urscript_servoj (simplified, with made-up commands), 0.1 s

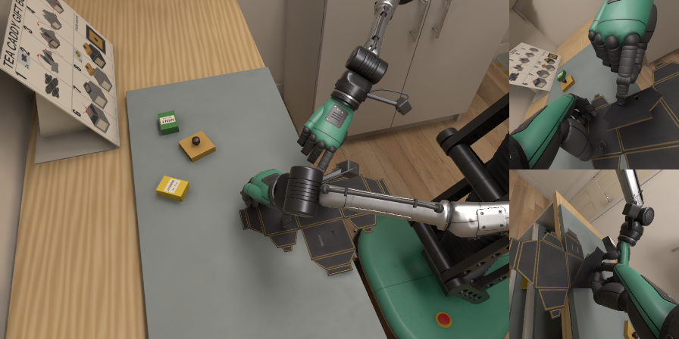R joints 30 46 -56 114 22 -42 11, 468 -69 60, 36 -2 -93, 60 76 22, 0, tips 32 78 95, 28 109 121, 5 40 64, -10 38 59, -22 38 54. L joints 56 11 -54 51 76 -62 -55, 570 1 36, 0 0 -100, -23 97 0, 49, tips 16 -14 125, 21 -78 126, 4 -79 125, -12 -79 122, -27 -81 109. Torso joints 314. Base. Camera 715 456 742, -14 -62 -77, -97 25 -2
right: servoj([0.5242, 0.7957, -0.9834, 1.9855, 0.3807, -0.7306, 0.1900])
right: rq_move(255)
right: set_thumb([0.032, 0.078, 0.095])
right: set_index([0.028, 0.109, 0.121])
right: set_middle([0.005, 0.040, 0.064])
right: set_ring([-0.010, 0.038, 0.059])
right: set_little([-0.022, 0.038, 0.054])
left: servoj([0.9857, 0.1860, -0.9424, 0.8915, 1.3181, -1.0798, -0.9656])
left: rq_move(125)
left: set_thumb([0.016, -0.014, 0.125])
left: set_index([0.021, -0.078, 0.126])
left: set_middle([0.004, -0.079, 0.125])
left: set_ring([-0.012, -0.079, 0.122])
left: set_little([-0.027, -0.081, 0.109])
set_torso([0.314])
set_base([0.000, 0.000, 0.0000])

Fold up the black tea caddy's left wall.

right: servoj([0.5128, 0.7079, -1.0074, 1.9054, 0.3343, -0.7210, 0.1911])
right: set_thumb([0.033, 0.079, 0.094])
right: set_index([0.029, 0.109, 0.121])
right: set_middle([0.005, 0.041, 0.063])
right: set_ring([-0.010, 0.038, 0.058])
left: servoj([0.9799, 0.1714, -0.9422, 0.8542, 1.3235, -1.0696, -0.9961])
left: rq_move(136)
left: set_thumb([0.013, -0.021, 0.124])
left: set_index([0.021, -0.080, 0.125])
left: set_middle([0.005, -0.080, 0.126])
set_base([0.000, 0.000, 0.0002])
